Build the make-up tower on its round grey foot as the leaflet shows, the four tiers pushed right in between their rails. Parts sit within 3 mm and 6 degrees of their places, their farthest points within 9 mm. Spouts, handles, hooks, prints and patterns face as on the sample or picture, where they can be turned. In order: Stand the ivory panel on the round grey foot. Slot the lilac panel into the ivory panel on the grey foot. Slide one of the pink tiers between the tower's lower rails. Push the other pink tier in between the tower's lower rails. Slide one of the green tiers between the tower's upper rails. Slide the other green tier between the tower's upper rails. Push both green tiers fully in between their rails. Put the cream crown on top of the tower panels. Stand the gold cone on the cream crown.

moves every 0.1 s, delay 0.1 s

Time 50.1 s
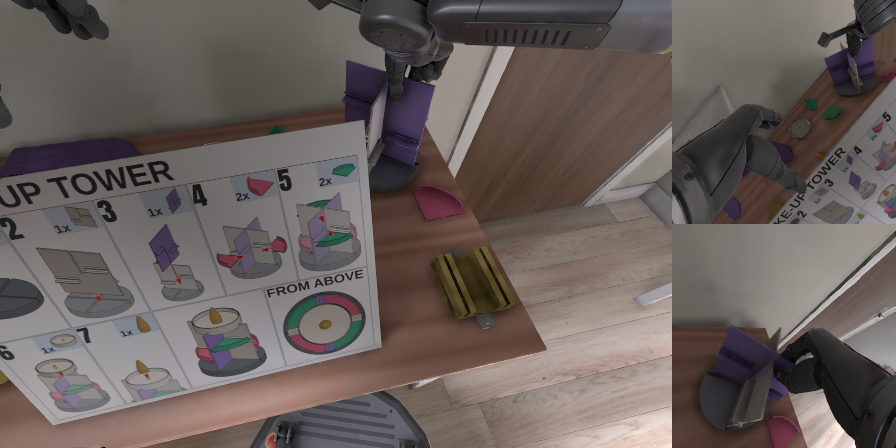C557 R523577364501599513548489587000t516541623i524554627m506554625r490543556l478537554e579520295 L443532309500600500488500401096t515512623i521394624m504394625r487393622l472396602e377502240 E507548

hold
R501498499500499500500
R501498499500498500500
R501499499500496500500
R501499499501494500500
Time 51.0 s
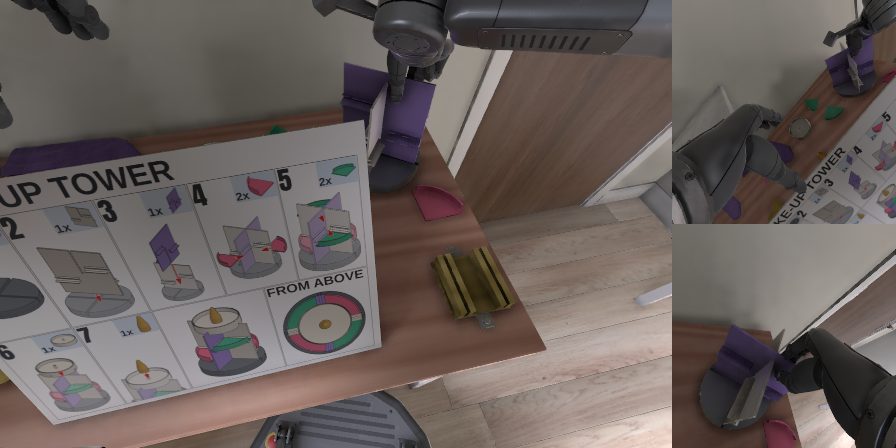C557 R523577364499599514537488592000t516541623i524554627m506554625r490543556l478537554e583521294 L443532309500600500488500401096t515512623i521394624m504394625r487393622l472396602e377502240 E507548

hold
R501500499
hold
hold
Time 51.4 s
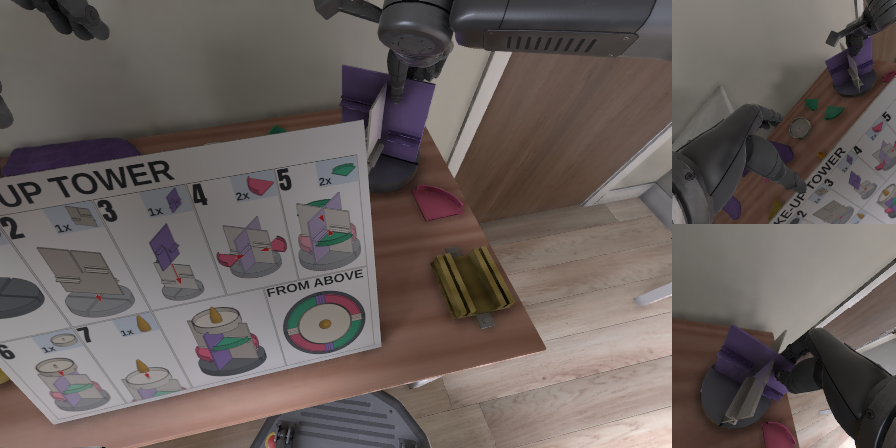C557 R523577364499599514535488593000t516541623i524554627m506554625r490543556l478537554e583521294 L443532309500600500488500401096t515512623i521394624m504394625r487393622l472396602e377502241 E507548

R501500499
R501501499500499500500
R501503500500497500500
R501505500500493500500
R501505499500497500500e502501500
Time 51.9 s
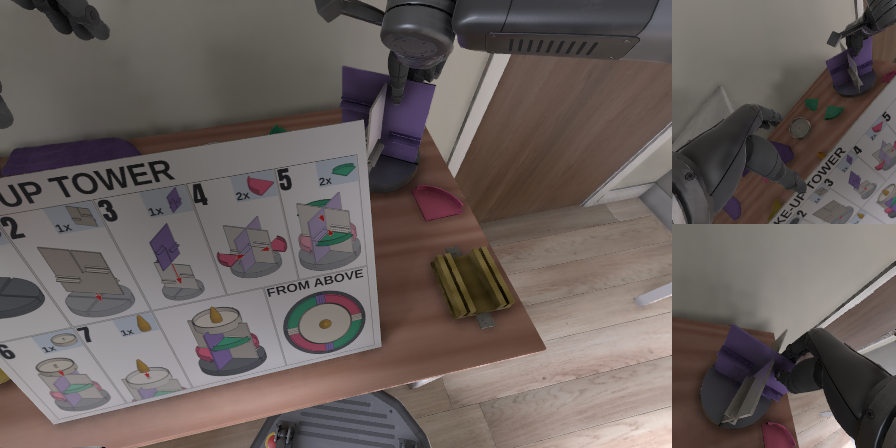C557 R523578365498599514531487594000t516541623i524554627m506554625r490543556l478537554e584522294 L443532309500600500488500401096t515512623i521394624m504394625r487393622l472396602e378502241 E507548

R500504497500507500500e491497502
hold
R500503499499499500500
R502504500499494500500
